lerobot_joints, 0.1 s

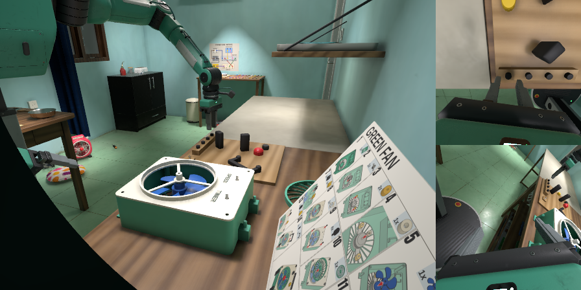R joints -20 6 -17 126 -126 91 -121, 268 -3 863, -13 81 -57, 60 52 61, 110. L joints 61 94 -102 102 82 -49 10, 343 616 837, 1 -1 -100, -1 -100 1, 32. Torso joints 729. Base. Camera 864 -256 1153, -46 81 -37, 87 49 -1
{"right_j1.pos": -20.4, "right_j2.pos": 5.9, "right_j3.pos": -17.0, "right_j4.pos": 125.7, "right_j5.pos": -126.1, "right_j6.pos": 91.4, "right_j7.pos": -121.1, "right_grip.pos": 100, "left_j1.pos": 61.4, "left_j2.pos": 93.9, "left_j3.pos": -102.3, "left_j4.pos": 102.2, "left_j5.pos": 82.5, "left_j6.pos": -49.3, "left_j7.pos": 10.4, "left_grip.pos": 29, "t1.pos": 728.5, "forward.pos": 0.0, "left.pos": 0.0, "turn_left.pos": 0.0}

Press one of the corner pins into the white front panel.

{"right_j1.pos": -20.4, "right_j2.pos": 5.8, "right_j3.pos": -17.1, "right_j4.pos": 125.7, "right_j5.pos": -126.1, "right_j6.pos": 91.4, "right_j7.pos": -121.0, "right_grip.pos": 100, "left_j1.pos": 60.1, "left_j2.pos": 92.2, "left_j3.pos": -103.2, "left_j4.pos": 100.9, "left_j5.pos": 81.1, "left_j6.pos": -47.3, "left_j7.pos": 11.8, "left_grip.pos": 29, "t1.pos": 728.5, "forward.pos": 0.0, "left.pos": 0.0, "turn_left.pos": 0.0}
